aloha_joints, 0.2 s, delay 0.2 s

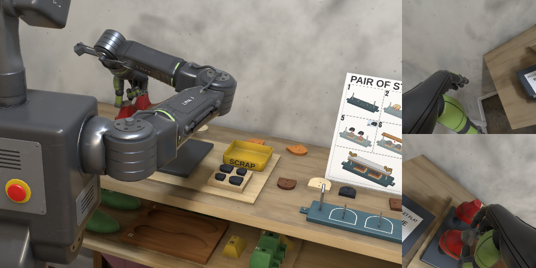R joints 92 23 -80 98 -124 97 -99, 536 -57 163, -1 -1 -100, 98 -19 0, 21, tips 17 22 106, 17 72 108, 6 44 74, -10 40 66, -21 39 60. L joints 98 54 -60 102 75 -98 42, 504 270 296, 0 0 -100, -100 0 0, 96, tips 15 12 123, 21 -106 124, 4 -106 125, -13 -107 122, -28 -104 102. Torso joints 333. Base. Camera -855 -495 768, 89 15 -43, 18 -98 5
[1.703, 0.944, -1.054, 1.780, 1.301, -1.714, 0.740, 1.00, 0.015, 0.012, 0.123, 0.021, -0.106, 0.124, 0.004, -0.106, 0.125, -0.013, -0.107, 0.122, -0.028, -0.104, 0.102, 1.604, 0.404, -1.390, 1.718, -2.159, 1.691, -1.730, 0.21, 0.017, 0.022, 0.106, 0.017, 0.072, 0.108, 0.006, 0.044, 0.074, -0.010, 0.040, 0.066, -0.021, 0.039, 0.060, 0.333, 0.000, 0.000, 0.000]

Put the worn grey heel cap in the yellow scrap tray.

[1.703, 0.944, -1.054, 1.780, 1.301, -1.714, 0.740, 1.00, 0.015, 0.012, 0.123, 0.021, -0.106, 0.124, 0.004, -0.106, 0.125, -0.013, -0.107, 0.122, -0.028, -0.104, 0.102, 1.604, 0.404, -1.390, 1.717, -2.159, 1.691, -1.731, 0.14, 0.017, 0.027, 0.106, 0.017, 0.067, 0.108, 0.006, 0.044, 0.074, -0.010, 0.040, 0.066, -0.021, 0.039, 0.060, 0.333, 0.000, 0.000, 0.000]
